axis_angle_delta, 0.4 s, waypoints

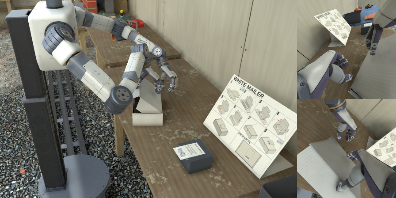R 461 -92 157, -31 -5 -95, 95 9 -31, 96, tips 15 -11 123, 21 106 124, 3 107 125, -13 107 121, -29 105 102. L 589 -19 97, -23 -32 -92, -66 74 -9, 26, tips 15 -26 125, 21 -67 126, 4 -67 125, -12 -68 121, -27 -70 109. Base. Camera 226 -1377 883, 16 84 -52, 98 -18 1

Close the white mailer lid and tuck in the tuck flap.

right position: 0.2 0.0 -0.1; rotation: 0.73 -0.67 -0.10 0.4; thumb: -0.1 0.3 0.1; index: 0.0 0.0 0.0; middle: 0.0 0.0 0.0; ring: 0.0 0.0 0.0; little: 0.0 0.0 0.0
left position: -0.8 -4.9 -3.6; rotation: 0.25 -0.14 -0.96 27.3; gripper: 2.6; thumb: 0.0 0.0 0.0; index: 0.0 0.0 0.0; middle: 0.0 0.0 0.0; little: 0.0 0.0 0.0
base: 0.0 0.0 0.0
